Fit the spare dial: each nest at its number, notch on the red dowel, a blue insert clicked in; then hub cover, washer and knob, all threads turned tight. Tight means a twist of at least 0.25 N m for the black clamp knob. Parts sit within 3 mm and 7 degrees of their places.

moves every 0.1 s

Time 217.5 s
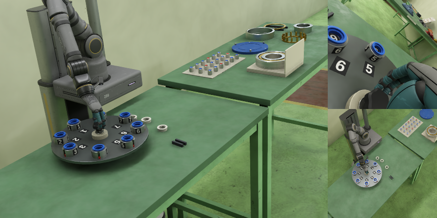C524 R425669611500600501542501409033t510514605i520558606m506560604e393562681

R499501499499529500500
R500500499499526501500e551494506
R500500499500519501500
hold
R500501500500504500500
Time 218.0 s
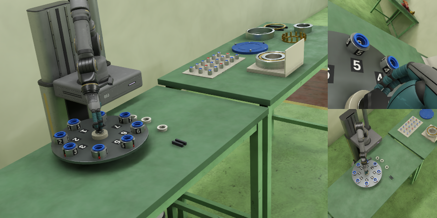C524 R425668611500600500511500401033t510514604i520558606m506560605e412559683

hold
hold
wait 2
R500501499t502512499i499494499m500495499
R499501498t500499500i500499500m500499500
R499501497i500501500m500501500
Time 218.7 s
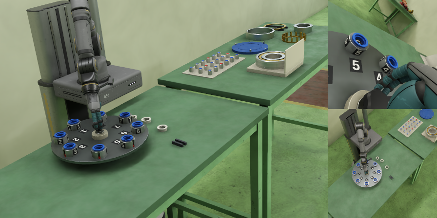C524 R425668610500600500511500401036t510511605i520559606m506560605e412559683

R500501495t500499500i500502500m500502500
R500501494t500499500i500503500m500503500
R503500492500499500500t500499500i500503500m500503500
R513500487500496500500t501496499i500511499m500508500
R524500480500491500500t502491499i500515499m500513500
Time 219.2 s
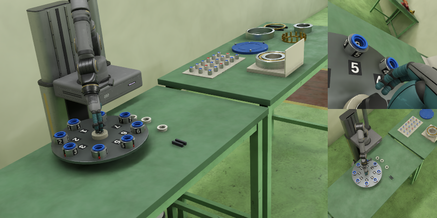C524 R427669608500600501513501401052t509502604i520567606m506567605e412560682

R525500472500488500500t503492500i500514500m500513501
R516500466499487500500t504496500m500508500
R498501468500486500500t502501500
R483501476500486500500t499504501
R473500492499486500500t494505501
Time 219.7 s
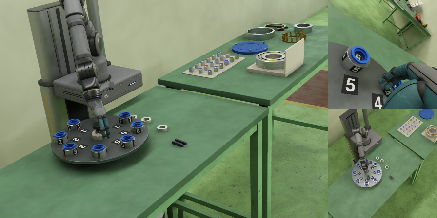C524 R430669598500600501530502405068t529497603i520578606m506577605e407564673

R471500508499485499500t486505501
R480500525499484500500t479500500
R495502536500484500500t481488499
R517503535499484500500t489480498
R532501523499485499500t499482498
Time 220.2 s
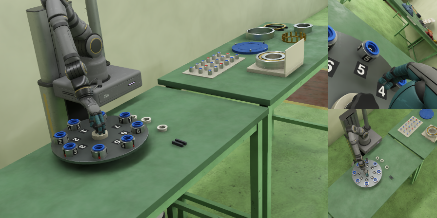C524 R426669606499600500549501413065t502499603i520578606m506577605e390565677

R537501504500486499500t505489499
R534500487500486499500t508496500
R521500474500486500500t509502501
R505500468500486500500t504507502
R485501475500485500500t498509502
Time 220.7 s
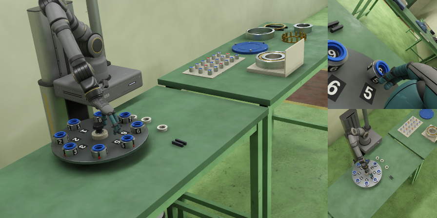C524 R436669602500600501565501424073t524492603i520578606m506577605e389570671

R472500488499485500500t492509502
R468501506499485500500t486506501
R473502522499484500500t480496500
R490504535500484499500t484485499e468509519
R509503539500485499500t493478499e480505514
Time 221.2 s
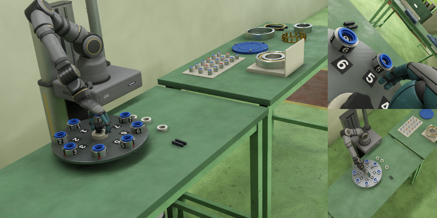C524 R427669605500600500579501438059t502506604i520578606m506577605e375576674

R527501527500485499500t502482498
R536500511500486500500t508490499
R534500492500486500500t510497501
R525500478500486500500t508505502
R507500471499485500500t501510502
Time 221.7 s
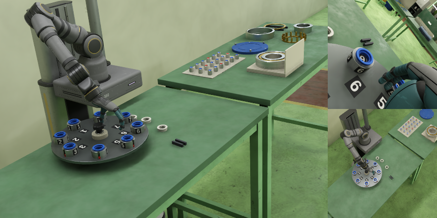C524 R439669608500600501589501454076t522489602i520578606m506577605e374579670

R488500473499485500500t494512502
R473501486499485500500t488509502
R465502500499485500500t485502501
R471504520500484500500t486491500
R483504534500484499500t487481499
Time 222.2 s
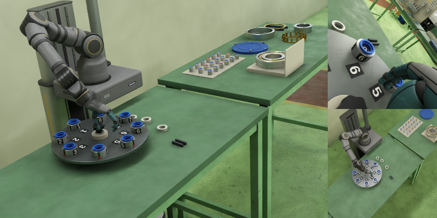C524 R430669605499600500596501473051t505514604i520578606m506577605e368587669

R504503539500485499500t495477498
R522501534500486499500t505484499
R532500516500486500500t509493500
R535500498501486500500t511501502
R526500481500486500500t506508502
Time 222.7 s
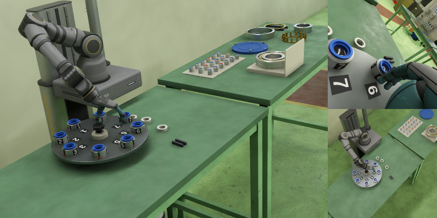C524 R437669615500600501600500492077t519488602i520578606m506577605e367588669

R511500471500485500500t498511502
R490501473499485500500t493511501
R473502480499485500500t481508501
R458503497500485500500t480498500
R452504511500485500500t484487500
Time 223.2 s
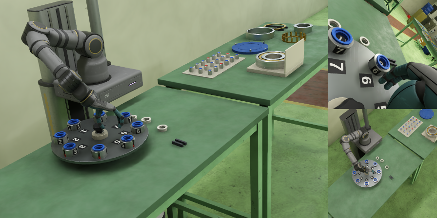C524 R432669607499600500599501512050t508515603i520578606m506577605e369594663

R462503516500489499500t494481499
Rt501485499
Rt504495500
R499500501t506500501
Rt506503502
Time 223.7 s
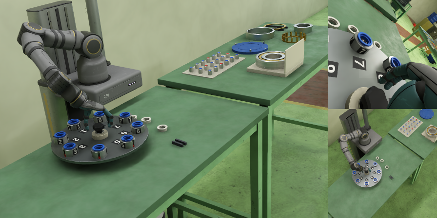C524 R425670611500600500598500519066t510499603i520578606m506577605e364595667

hold
R500500500500494500500t501507501i500497500m500495501e500507496
R501500500500483500500t500506500m500495500
R501500500500472500500i500497500m500495500
R501500500500466500500t500504500i500497500m500495500
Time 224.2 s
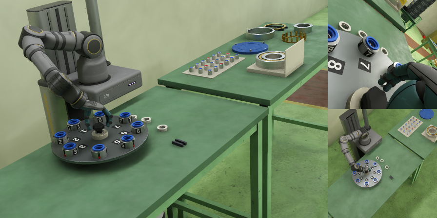C524 R425670611500600500592500538055t512506604i520575606m506572605e365598664

R501501500501471500500t500504500i500497500m500495500
R501500500501481500500t500505500i500497500m500495500
Rt500504500i500496500m500495500
Rt500504500m500495500
Rt500504500i500496500m500495500
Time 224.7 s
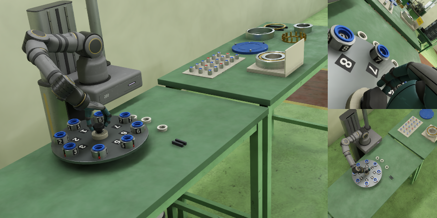C524 R425670611500600501582499557043t513512605i520570606m506564605e369601659

Rt500504500i500496500m500495500
Rt500499500i500496500m500495500
Ri500495500m500499500
Ri500494500
Ri500494500
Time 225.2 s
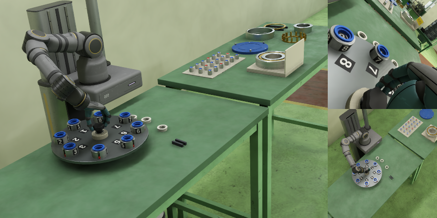C524 R425670611500600501582499557039t512511605i520563606m506562606e369601659

Ri500494500
Rt500501500i500498500m500499500
Rt501513498i499493498m499494498
Rt502522496i498489497m499489497
R500500499500507500500t502527493i498486496m499487495
R500500499500519501500t502520496i499489497m500490497
R500500499500530501500t502521496i499488497
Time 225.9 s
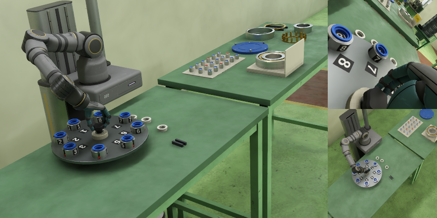C524 R425670611500600501586500551033t512514604i520560605m505560605e368601661

R501500499499537501500t503524494i498487496m500488496
R500500499499540500500t504527493i497485496m499487495e484483526
R500500499500540500500t504528492m499486495
R500500499500540499500
R500500499500540500500t505528492
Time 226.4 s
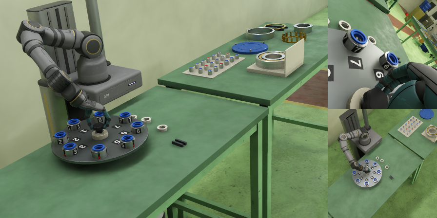C524 R425670611500600500600500501033t510514604i520560605m505560605e363593670

R500500499500534500500
R500500498500522500500
hold
Rt509528492
hold
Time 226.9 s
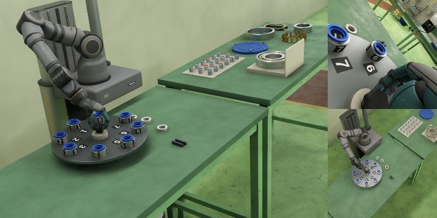C524 R425670612500600501596500472033t508514604i520559605m506561605e363586675

Rt510529492
R500500498499503500500
R500500498499511500500t511529492
R500500498500520500500
R500500498500527500500
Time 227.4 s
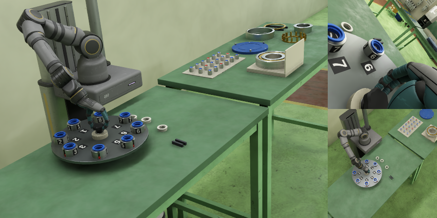C524 R425670611500600500593500463033t509514604i520559605m506561605e364584676

R500500498500531500500
R499500498500532501500
R499500498500531501500t513529491
R499500498500523500500
hold
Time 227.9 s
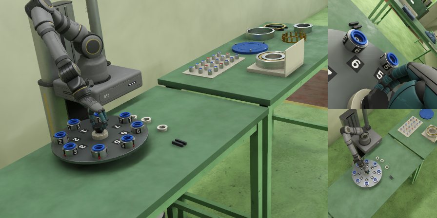C524 R425670611500600501572501431032t506515604i521558605m506561605e375572679

Rt516529491m498484494
hold
hold
R498499498t514522495i498490497m498488496
Rt505508499i499497499m499496499
Rt500499500i500501500m501500500
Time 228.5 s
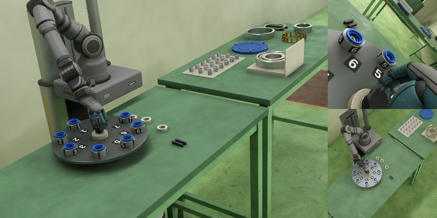C524 R425670611500600500569500428033t507515604i522559605m506562605e375571679

R499499498i499501500m501501500
Rt499498500i499501500m501501500
R500499499t500498500i499501500m500502500
Rt501495500i499506500m500505500
Rt503492500i499513500m499510500
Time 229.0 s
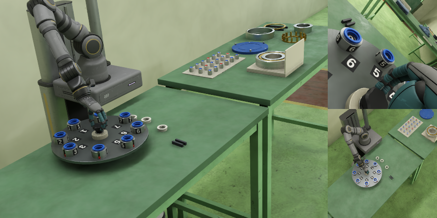C524 R425670611500600500568500427043t507510604i521564605m507567606e376571679

Rt504492500i499514499m499510499
Rt504495501i499508500m499506500
Rt503498500
R501498500t502498500i500501500m500502500
R501493500t502493500i500507500m500508500
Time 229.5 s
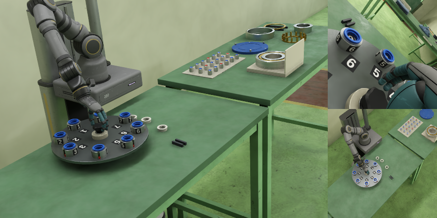C524 R425669611500600500568500427059t512503604i520576605m506575605e376571679

R500484501t501490500i500510500m500511500
R500471503
R499461507
R498456515
R497459522
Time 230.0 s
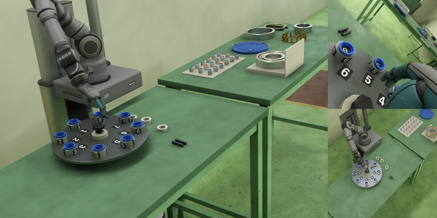C524 R424656614500600500568500427079t513494604i520585605m506585605e377566688

R497469525
R497479522
R499489514
hold
hold
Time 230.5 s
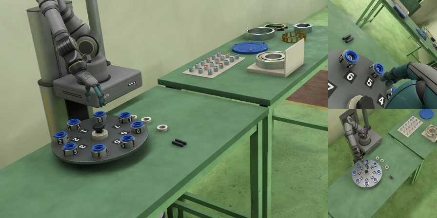C524 R423649621500600500568500427079t513494604i520585605m506585605e378563700

hold
hold
hold
hold
hold
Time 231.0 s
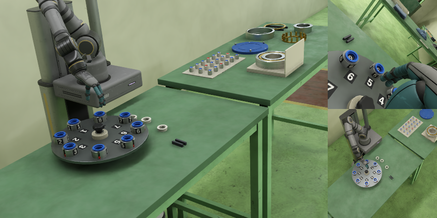C524 R423649621500600500568500427079t513494604i520585605m506585605e377563700

hold
hold
hold
hold
hold
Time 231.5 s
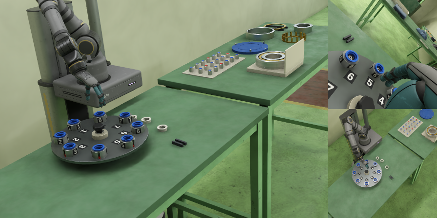C524 R423649621500600500568500427079t513494604i520585605m506585605e377563700

done
